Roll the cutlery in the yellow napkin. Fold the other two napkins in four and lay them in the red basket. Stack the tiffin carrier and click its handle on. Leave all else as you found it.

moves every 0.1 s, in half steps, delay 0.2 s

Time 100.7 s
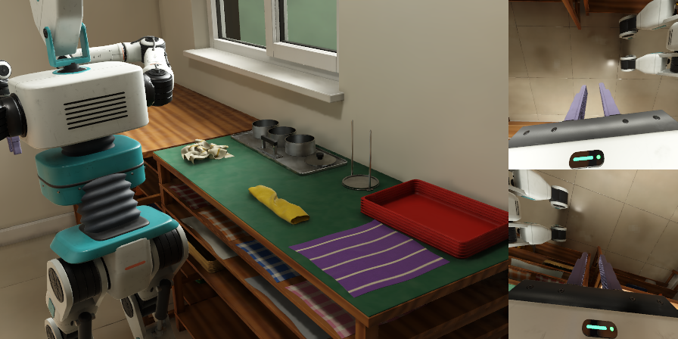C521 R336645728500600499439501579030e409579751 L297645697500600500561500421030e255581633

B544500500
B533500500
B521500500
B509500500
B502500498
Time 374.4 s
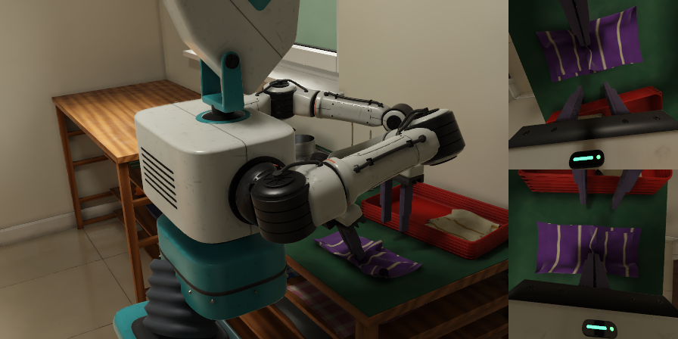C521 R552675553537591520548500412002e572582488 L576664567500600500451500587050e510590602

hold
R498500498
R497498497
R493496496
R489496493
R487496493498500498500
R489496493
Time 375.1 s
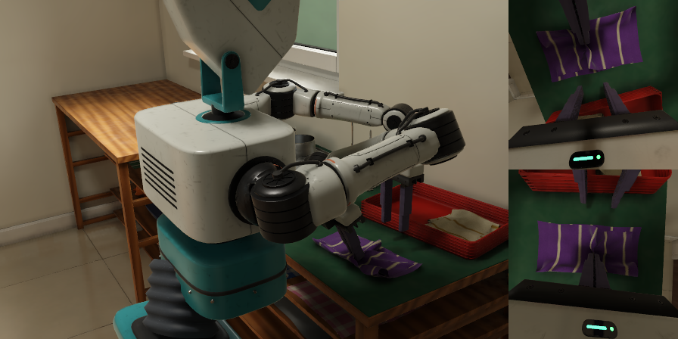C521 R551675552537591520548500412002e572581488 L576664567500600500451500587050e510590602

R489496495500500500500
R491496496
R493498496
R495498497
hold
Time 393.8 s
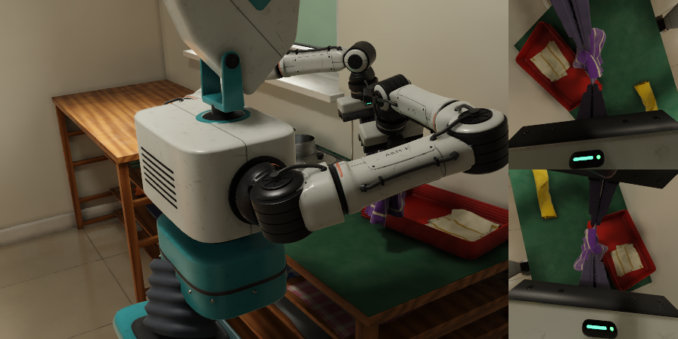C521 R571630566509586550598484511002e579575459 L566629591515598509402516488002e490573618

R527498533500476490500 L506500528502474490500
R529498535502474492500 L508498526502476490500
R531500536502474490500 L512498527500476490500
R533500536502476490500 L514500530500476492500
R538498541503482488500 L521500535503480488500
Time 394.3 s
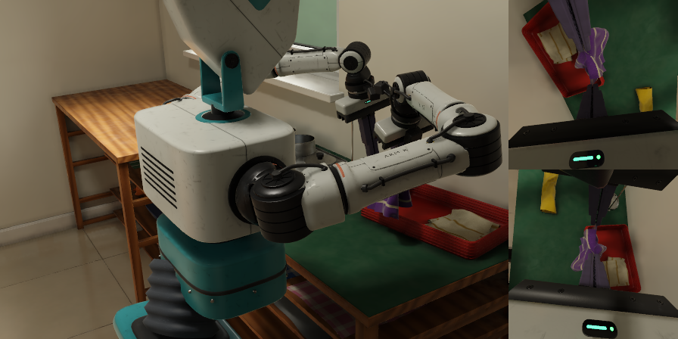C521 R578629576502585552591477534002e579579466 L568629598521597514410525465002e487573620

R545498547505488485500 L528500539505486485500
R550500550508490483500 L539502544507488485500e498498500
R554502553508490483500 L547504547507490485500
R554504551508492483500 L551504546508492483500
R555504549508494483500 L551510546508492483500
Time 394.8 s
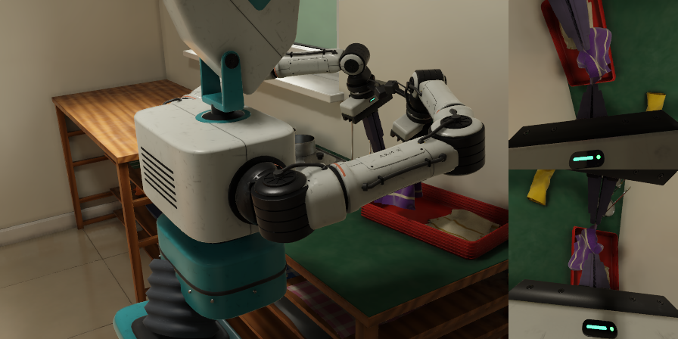C521 R589629588504583555581465548002e577582476 L575629608529593521420536451002e486574621

R553512545509496486500 L550516542509496486500
R552520540509498488500 L550522540508498490500
R547526535506500491500 L546526533506500491500
R539526529506502493500 L539524527506500491500
R526520520506502493500 L526520520506500493500
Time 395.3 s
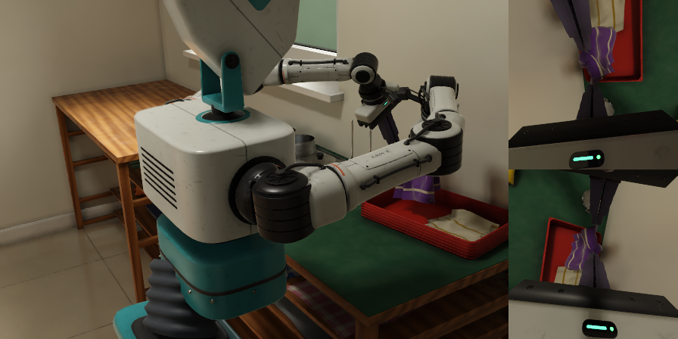C521 R604632601511578561572452549002e572587489 L589633620539587529428549450002e490578619

R518514512 L518514512
R511506505503500497500 L509508506
L503502503500500498500
hold
hold
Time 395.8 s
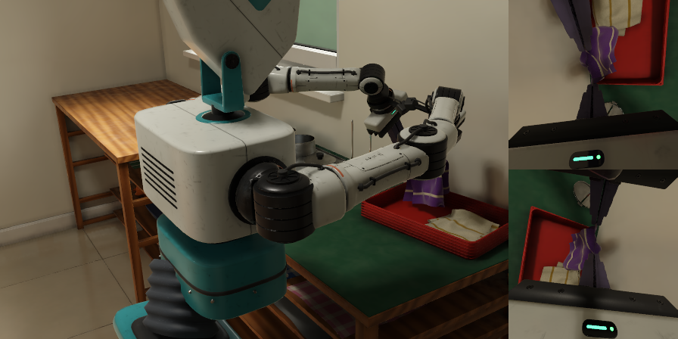C521 R611637606514575564570447547002e568591495 L596638625543585532431553452002e494582618

hold
hold
hold
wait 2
R505500505500500498500 L505500503502500498500
R510502510503500497500 L510500508503500495500
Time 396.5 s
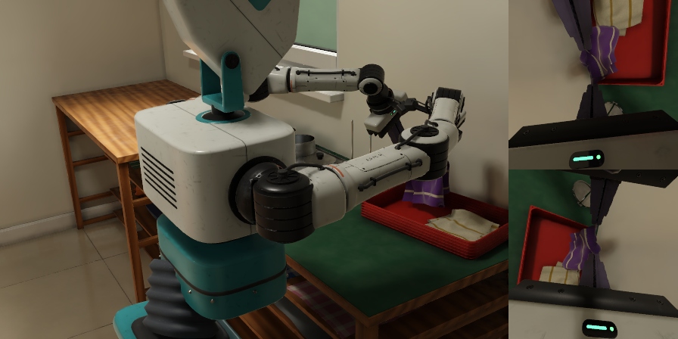C521 R611637605514575564570446547002e569591494 L596638625543584532431554452002e493582618

R515506516506502493500 L518504512506500493500
R521508517508502492500 L521508515508500492500e500502498
R523512515508500490500 L522514513508500490500
R521516515508500490500 L519516515508500490500
R517524514506502491500 L518524512506500491500
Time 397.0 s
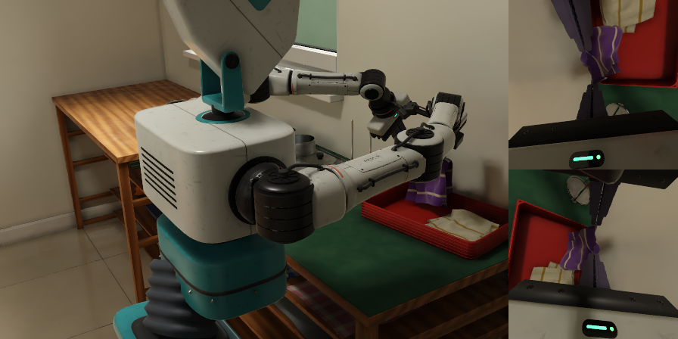C521 R615639609519571568567440544002e567593496 L600639628548580537434560455002e494583618

R516530512506502493500 L514532511504500493500
R507530506503500495500 L507530506503500495500
R497526497503500497500 L497526497503500497500
R484520488 L485520486
R476518480 L473518482
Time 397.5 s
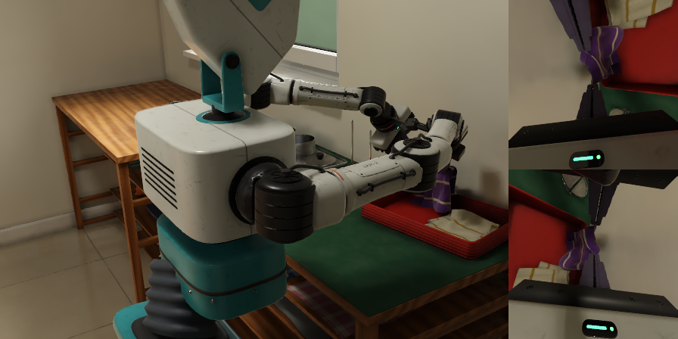C521 R618646612524566571563434541002e566598498 L604646631553575540439567458002e495587618

R470516477 L470518479
R468516476 L470518477
R470518477497498503500 L470516479497500503500e486494509
R472518477495498505500 L470516479495500505500
R472516479494500507500 L472516479494500507500
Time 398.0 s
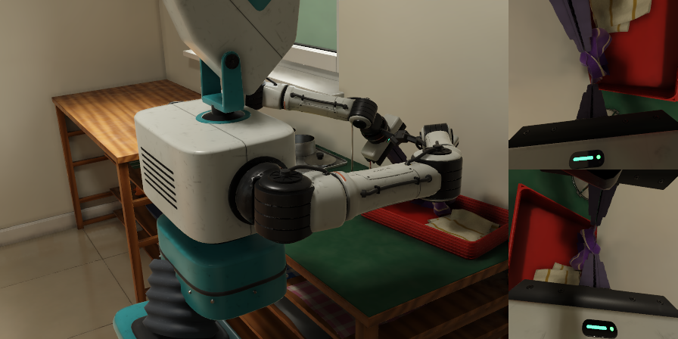C521 R611651606524566571563434540002e573599487 L597651625553574540439567458002e491589621

R472514479496500507500e510490484 L472516479496500507500
R473514482497500505500 L476514480497500505500
R479510483497500503500 L479510485497500503500
R484508488497500503500 L486508489497500503500
R491504494 L491506494
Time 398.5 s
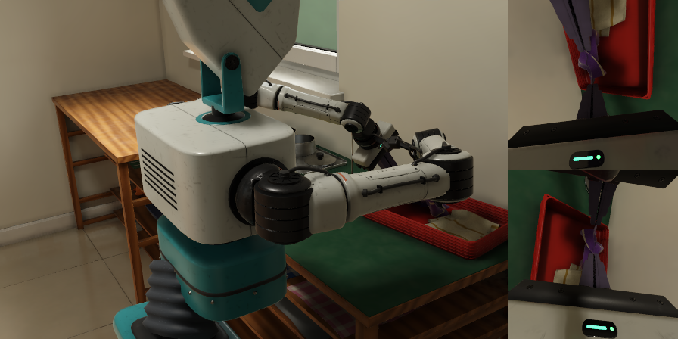C521 R603655600521570569566438543002e576597481 L589655620550578537435562455002e488588623

R497502497498498502500 L495502495
hold
R498500500 L500500500
hold
hold
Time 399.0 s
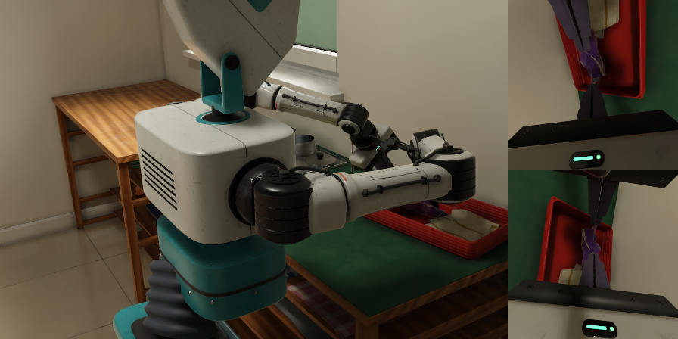C521 R602656599519571568567440544002e576597480 L587656618549579537435561455002e487589623

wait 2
R497504497 L497504497500500502500
R492510492500502502500 L491508494498500502500
R486516489 L486514489498500502500
R482518488497500503500 L484520488497500503500
R483522486 L483524486497500505500
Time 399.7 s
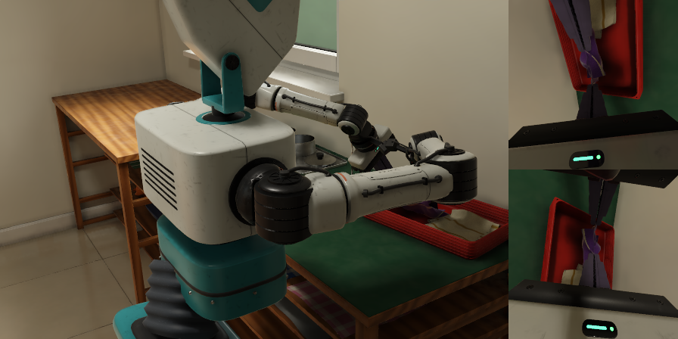C521 R600657598519571567568441544002e577597479 L586657617548580536434560454002e487589623

R483526486497500503500 L482524488497500505500
R482528488497500505500 L484526488497500505500
R486526489494500507500 L486528489495500505500
R488528489494500507500 L488530489494500507500e500504500
R488530491494498507500 L488530491494500509500e502502498
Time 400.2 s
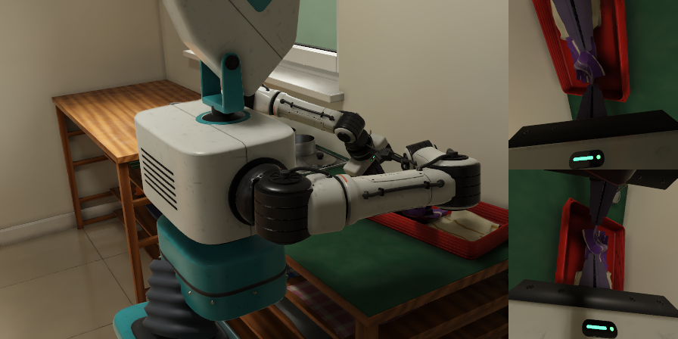C521 R596664594516574565570445545002e577599477 L582664614544583533432555452002e486591624

R489528493494498507500 L490526492494500507500
R491522494494500507500 L493524494495500505500
R495516497497500505500 L495518497497500505500
R497512497497500503500 L497512497497500503500
hold
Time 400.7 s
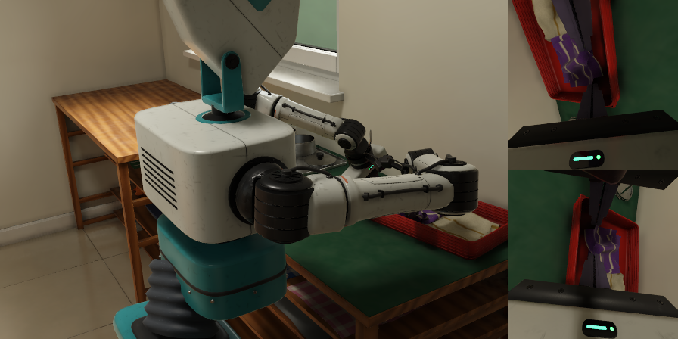C521 R593671592511578561573452548002e577602478 L579671612539588529428548450002e487593624

R500502500
hold
hold
R505494505499500504518 L505494505499500504518
R508488508497500505500 L509488506496500507500
R507492506497500503500
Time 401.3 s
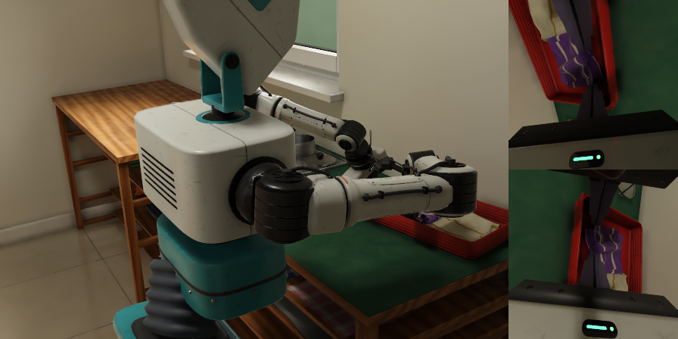C521 R593672592510579561574453549002e577602478 L579672611538588528428547449002e487594623

hold
L500500500
hold
hold
hold
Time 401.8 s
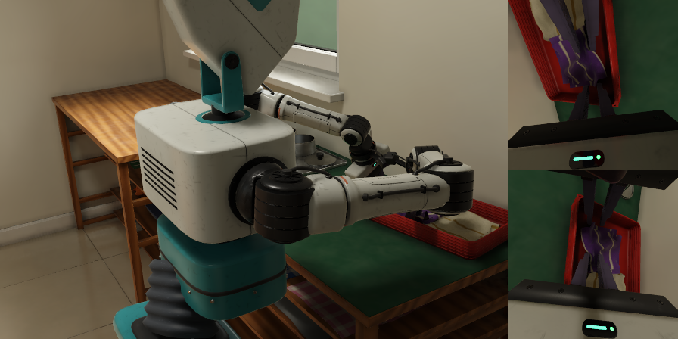C521 R594670593508580559575456550020e576602480 L580671612535590527426544449020e488593622

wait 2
R498490500 L498492500
R498482498500500502503 L496484499500500500503
R497472495498500502500 L497472497498498502500
R497464495498500502505 L497464495498498502506
R498458498 L498458498
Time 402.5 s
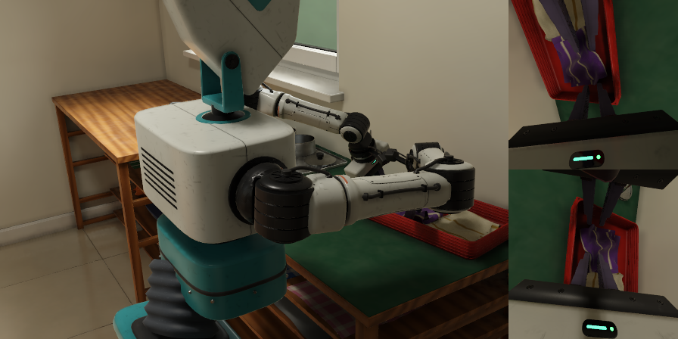C521 R594668593508580559575456550020e576601480 L579668612535590526426544448020e488592623

R499458496498500502503 L498460498500500502500
R499458496 L501458496
R501458496500498502500 L503458495498500502504e498474498
R503462495500500502500 L503462495
R503468495500500502500 L501468496500500502500
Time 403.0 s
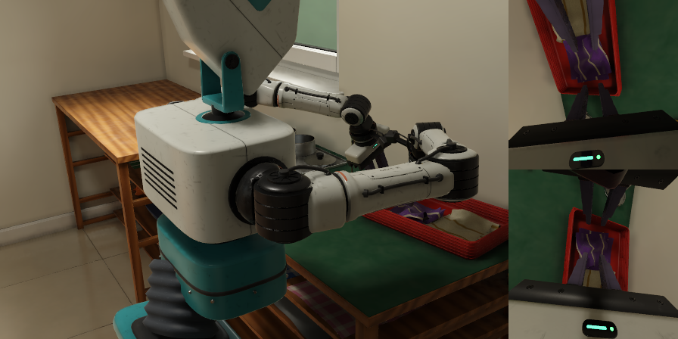C521 R593656592507581558575458550028e577595479 L579657611534591525426542447030e487588623

R500478498 L501478496
R502486498500500500503 L502486498
R500494498
R500498500 L500498500
hold
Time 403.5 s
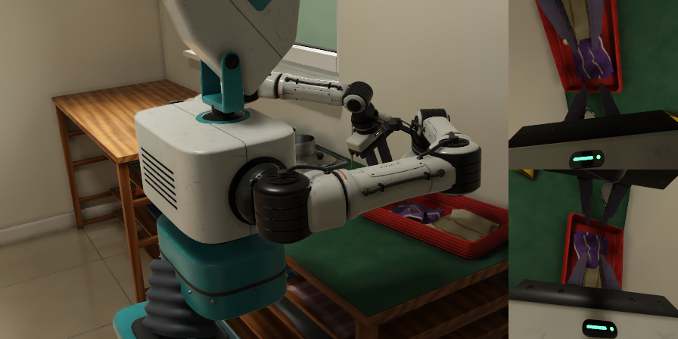C521 R594650591506581558576459551029e577592478 L580650610533591525426541447030e488583622

hold
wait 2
R512504501500500500496 L489496495497502503500
R524508501501500496489 L478490489494502507500
R536510502503500495500 L465482484494504509500
R546514504506500493486 L455480480491504512500
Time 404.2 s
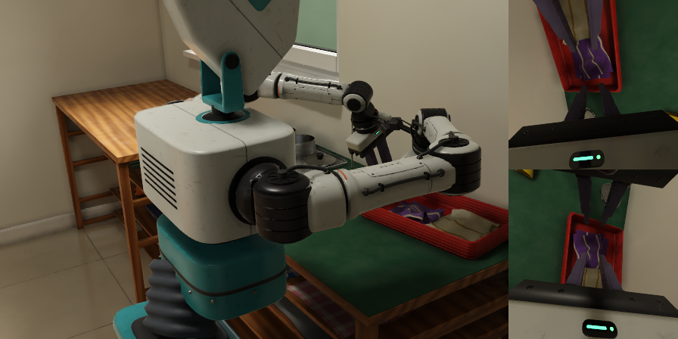C521 R595650591506581558576459551031e577592478 L578650610532592524425540447030e487583622

R550516507506500491500 L450480476489504514500
R547520509506500491496 L446480476488506516500
R547522509506500491500 L442478475488506518500
R545524508506500493500 L442478475489506520500e487484503
R543524510506502493500 L442480475489506520500e489484502
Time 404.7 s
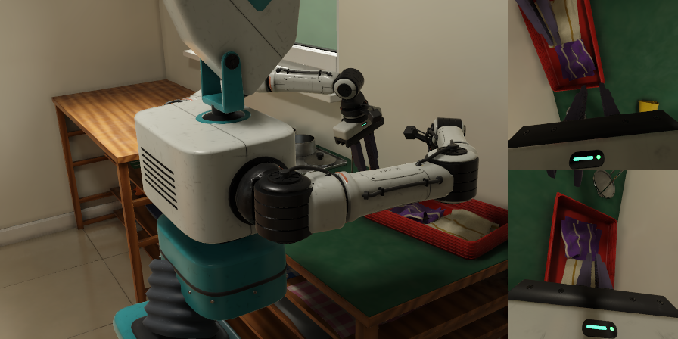C521 R607654592511578561573452549008e577597479 L566645604522596515419527448030e482581625

R539528511506502493492 L444482477489506520500e487486503
R532524511506500493500 L449484480490506518500e489492504
R527522508503500495500 L457486482491504514500
R519518506503500497500 L468490487493502511500
R513512505 L479494491496502509500
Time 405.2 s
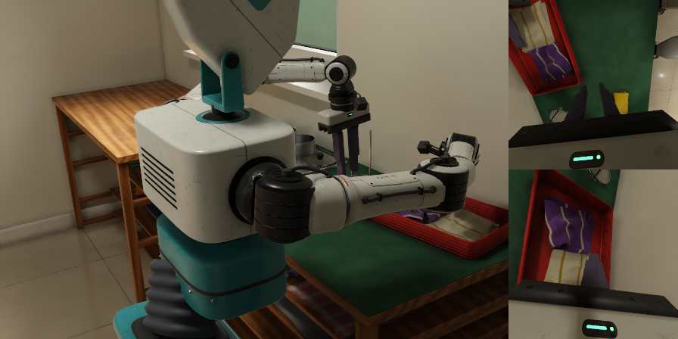C521 R618661595516574565570445546000e574603484 L551639597506600504413507451030e478577626

L491496496
R502502500
L500500500
hold
hold
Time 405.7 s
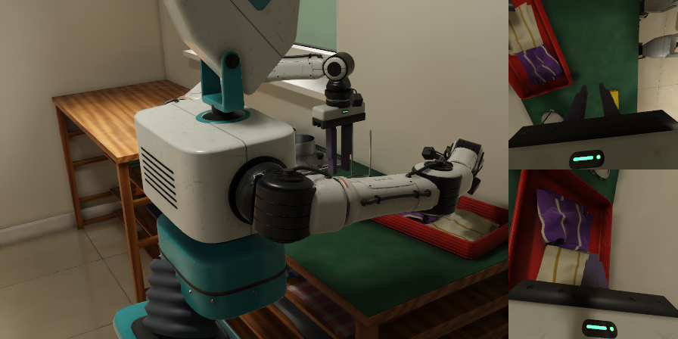C521 R621664596517573566569443546000e572606487 L546637595500600500412500452030e478577626

Re498508498
Re496520499
Re494524499
Re492526500
R500498502500500498500e493526503
R500500500e491528502
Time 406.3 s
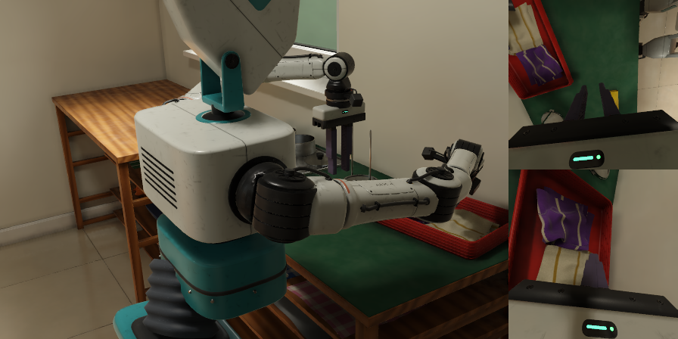C521 R621664596517573566569443545000e572609487 L546637595500600500412500452030e478577626

Re490526506
Re490522508
Re488522510
R502504500
R505506503
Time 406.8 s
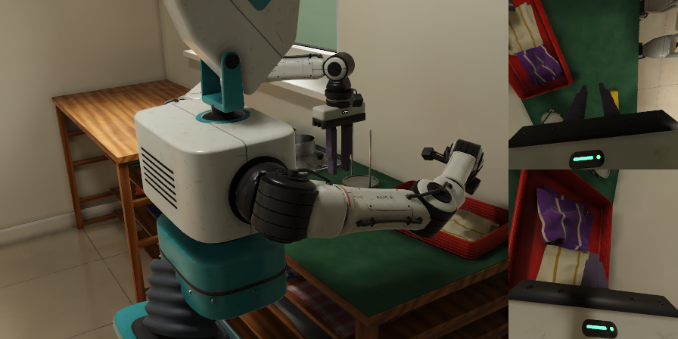C521 R621663596517573566568443545000e569616488 L546637595500600500412500452030e478577626

R507508504
R507506504
R507506504502500498500
R507508504
R508510502500502498500
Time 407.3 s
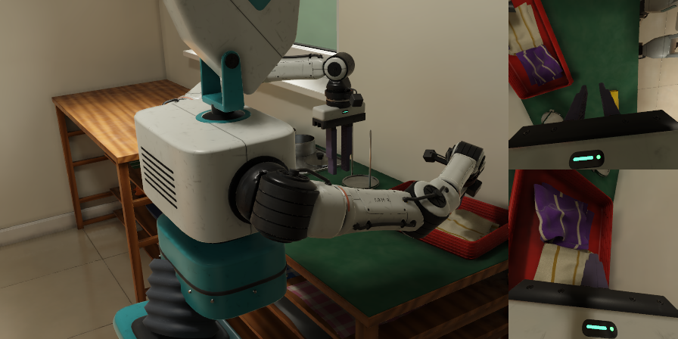C521 R622665596517573566568443545000e567617490 L546637595500600500412500452030e478577626

R507508504
R505510503
R505508503
R507508504500500498500
R507508504
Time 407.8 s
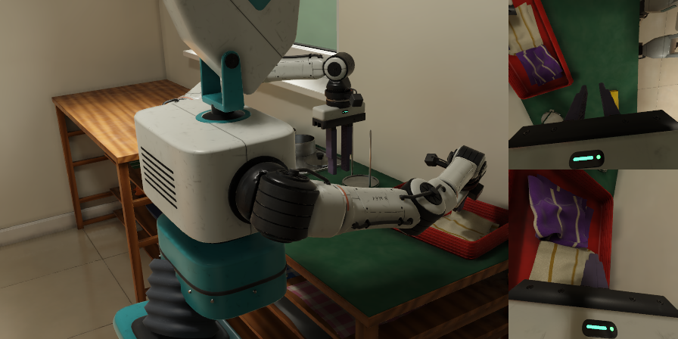C521 R624668597519572567568441544000e566616493 L546637595500600500412500452030e478577626

R505508503
R505508503
R507508504
R505510503
R503510503
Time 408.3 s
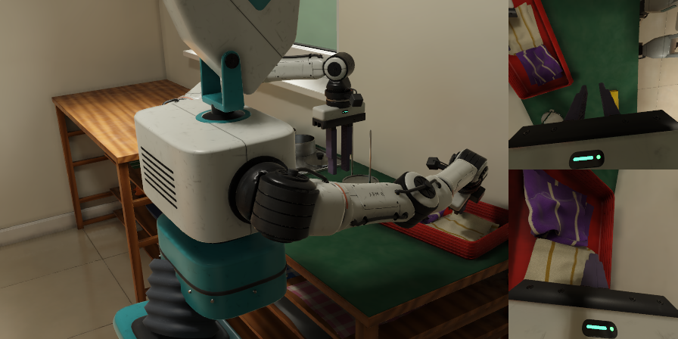C521 R626670598519572567567441544000e564614497 L546637595500600500412500452030e478577626

R502510500e481476529
R500506500e483476523
R500502500500500500500e489486512
hold
hold
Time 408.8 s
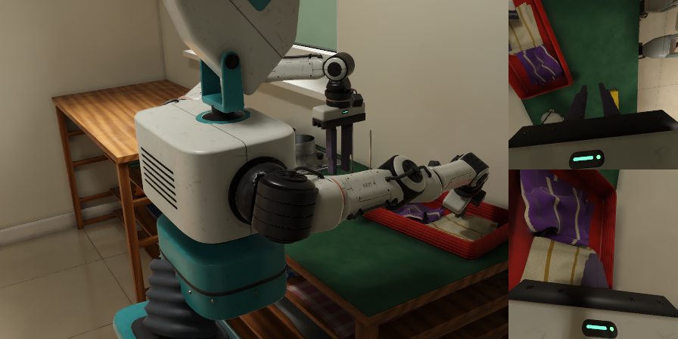C521 R627672599519572567567441544000e559608504 L546637595500600500412500452030e478577626

hold
hold
R502490500e515518479
R498482500
R489480493500500502500
R481476492499498504500
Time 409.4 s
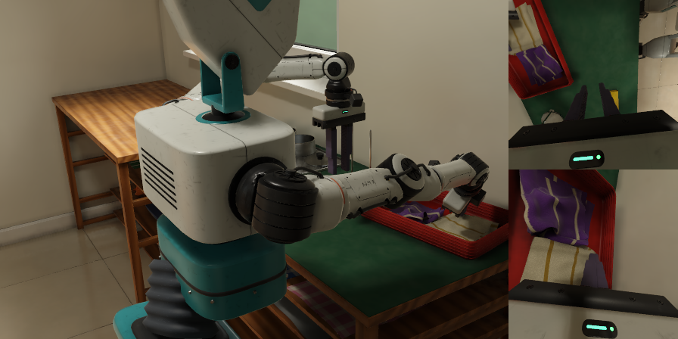C521 R627671599519572567567441544000e560609503 L546637595500600500412500452030e478577626

R477474491497498503500
R474478490497500503500
R468486489496500507500
R466488488494500509500
R461490491494498509500
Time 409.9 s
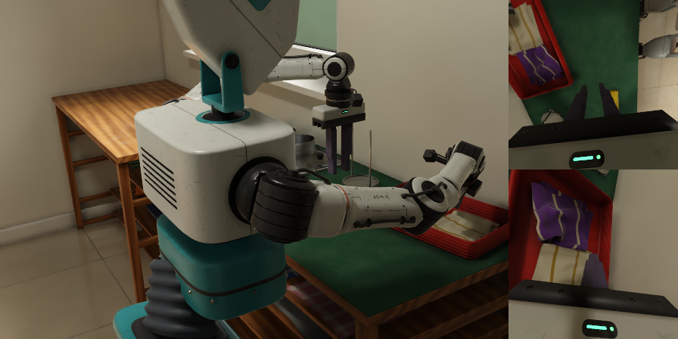C521 R622665597517573566569443545000e568616490 L546637595500600500412500452030e478577626

R459492493494498509500
R458498495493500511500
R460502495493500511500
R462510498492500508500
R462518498492500508500
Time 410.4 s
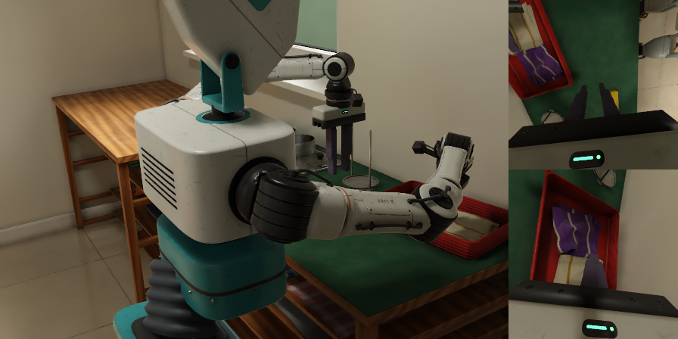C521 R611663594511578561573452548000e570617486 L546637595500600500412500452030e478577626

R464522498493498511500
R468526495493498511500
R473530492494500507500
R476530488497500503500
R481520485497500503500
